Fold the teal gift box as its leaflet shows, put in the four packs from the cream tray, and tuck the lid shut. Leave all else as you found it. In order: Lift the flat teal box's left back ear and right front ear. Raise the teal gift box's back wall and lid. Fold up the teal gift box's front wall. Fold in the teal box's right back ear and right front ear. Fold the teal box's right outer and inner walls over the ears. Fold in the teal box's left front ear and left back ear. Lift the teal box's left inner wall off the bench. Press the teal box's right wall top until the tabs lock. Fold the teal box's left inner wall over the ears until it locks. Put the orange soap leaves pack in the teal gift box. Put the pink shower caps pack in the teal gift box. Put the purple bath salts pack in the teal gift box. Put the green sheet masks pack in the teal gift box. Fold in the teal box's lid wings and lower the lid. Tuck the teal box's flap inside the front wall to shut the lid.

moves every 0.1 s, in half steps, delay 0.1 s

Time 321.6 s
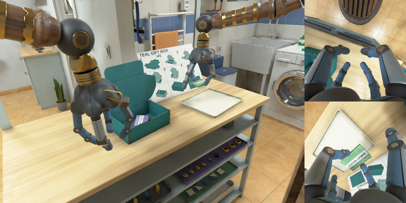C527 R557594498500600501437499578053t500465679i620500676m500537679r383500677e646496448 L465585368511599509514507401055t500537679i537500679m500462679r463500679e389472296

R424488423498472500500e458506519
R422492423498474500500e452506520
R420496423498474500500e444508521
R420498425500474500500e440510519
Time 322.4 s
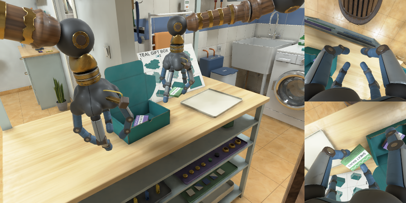C527 R522592465500600500411500545053t500465679i620500676m500537679r383500677e625499456 L465585368511599509514507401055t500537679i537500679m500462679r463500679e389472296

R421504427500472502500
R419508429498472502500
R419512431498474500500e406508503
R417512434500474500500e402504502
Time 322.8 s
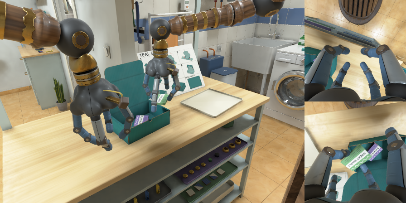C527 R503594449500600500403500525053t500465679i620500676m500537679r383500677e608502458 L465585368511599509514507401055t500537679i537500679m500462679r463500679e389472296

R417514434500474502500e403508494
R437510447500480502500
R473502475
R499498494500498502500
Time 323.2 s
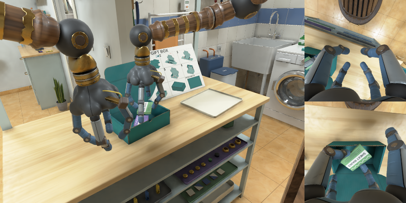C527 R487596437501600500400501509053t500465679i620500676m500537679r383500677e588503457 L464585368511599509514507401055t500537679i537500679m500462679r463500679e389472296

R506498501
hold
R500502500t500514494i501500499m500479491r498500498
R496506500t500521490m500469484r497500498
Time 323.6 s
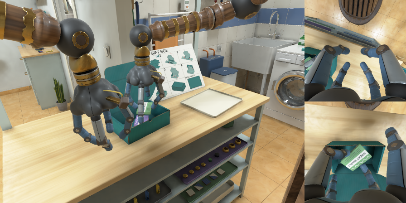C527 R488596437500600500400500509053t500465679i620500676m500537679r383500677e588503457 L465585368511599509514507401055t500537679i537500679m500462679r463500679e389472296

R496504500t500523488i499500500m500467482r499500499
Ri497500501m500467482r501500501
Ri496500502r502500501
Rr502500501
Ri498500501
